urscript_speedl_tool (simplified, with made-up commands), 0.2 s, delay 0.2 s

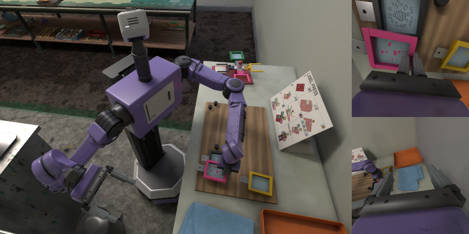R -177 555 170, 88 36 -31, -32 -3 -95, 94. L 193 926 399, 1 100 0, 96 -1 -28, 12. Base. Camera 986, -4 77 63, 100 5 0

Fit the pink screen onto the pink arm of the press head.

right: speedl(in_tool([0.000, 0.000, 0.000, 0.00, 0.00, 0.00]), a=5)
right: rq_move(0)
left: speedl(in_tool([0.231, -0.014, -0.053, 0.00, 0.01, 0.46]), a=5)
left: rq_move(255)
set_base([0.000, 0.000, 0.00])
